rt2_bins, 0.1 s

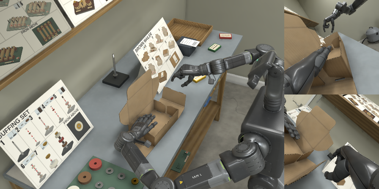R 524 -183 139, 53 14 -84, 76 37 54, 31, tips 15 15 125, 15 79 125, 6 43 75, -10 40 66, -21 39 59. L 532 121 7, -8 -45 -89, -19 88 -43, 29, tips 54 -105 74, 27 -144 96, 4 -153 102, -17 -144 97, -40 -123 86. Base. Camera -55 1043 1177, 43 -64 -64, -85 -52 -4

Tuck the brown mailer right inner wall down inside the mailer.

0 127 120 116 142 128 109 172 128 128 128 128 128 128 128 128 128 128 128 128 128 128 128 128 128 128 128 128 128 179 129 129 128 128 128 128 128 128 128 128 128 128 128 128 128 128 128 128
